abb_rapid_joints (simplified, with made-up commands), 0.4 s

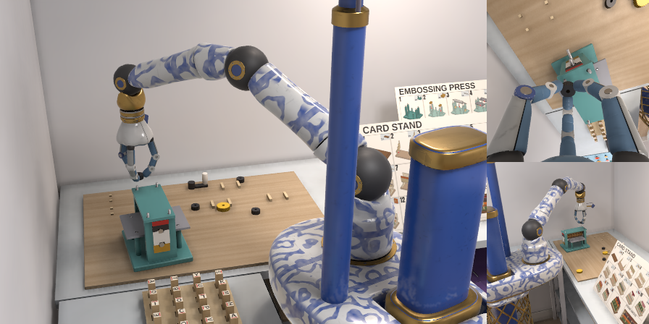R joints -24 53 12 57 -10 72 -168, 581 304 193, -1 -1 -100, -92 -40 1, 19, tips 0 -18 146, 16 9 146, -15 8 146. Torso joints 578. Base. Camera -883 789 935, 80 -43 -43, -48 -88 -1
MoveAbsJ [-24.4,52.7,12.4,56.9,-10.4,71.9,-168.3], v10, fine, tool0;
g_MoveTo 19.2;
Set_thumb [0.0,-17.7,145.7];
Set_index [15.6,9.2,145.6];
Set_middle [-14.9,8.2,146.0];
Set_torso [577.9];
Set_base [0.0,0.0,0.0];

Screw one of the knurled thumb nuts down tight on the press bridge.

MoveAbsJ [-24.8,53.8,13.1,56.6,-11.0,71.0,-170.7], v40, fine, tool0;
g_MoveTo 4.6;
Set_thumb [0.0,-6.6,140.7];
Set_index [0.7,0.6,136.9];
Set_middle [-1.2,-0.5,138.7];
Set_base [0.0,0.1,0.0];
